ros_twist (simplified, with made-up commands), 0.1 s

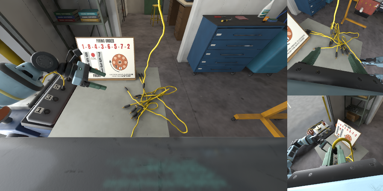R 490 -21 1504, 39 66 -64, 86 -50 0, 14. L 476 206 1077, 21 -74 -64, -96 -27 -1, 90. Base. Head 0 52. Camera 115 0 1415, 62 0 -79, 0 -100 0

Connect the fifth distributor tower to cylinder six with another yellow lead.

right_twist: {linear: {x: 0.000, y: 0.000, z: 0.000}, angular: {x: 0.00, y: 0.00, z: 0.00}}
right_gripper: {position: 0.000}
left_twist: {linear: {x: 0.110, y: -0.187, z: -0.142}, angular: {x: 0.00, y: 0.00, z: 0.00}}
left_gripper: {position: 0.090}
cmd_vel: {linear: {x: 0.000, y: 0.000}, angular: {z: 0.00}}
head: {pan: 0.00, tilt: 0.00}
